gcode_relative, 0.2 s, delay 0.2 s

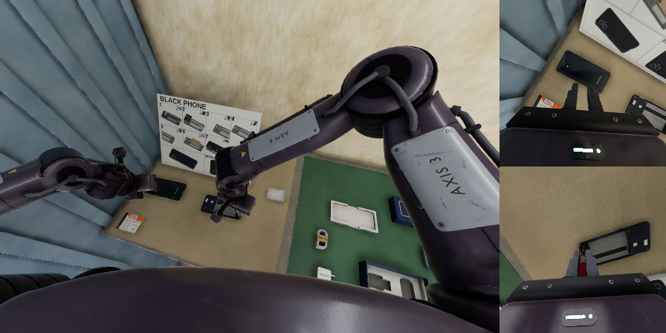R 363 71 907, -1 0 -100, 37 93 0, 10. L 402 382 971, 44 12 -89, 26 -97 0, 17. Base. Head 5 54. Camera 128 10 1511, 58 5 -81, 9 -100 0

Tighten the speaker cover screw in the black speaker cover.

T1 G91 G1 X-1.0 Y0.0 Z-0.8 A0.0 B-0.5 C-20.9 S0.1
T2 G91 G1 X-0.5 Y0.0 Z0.3
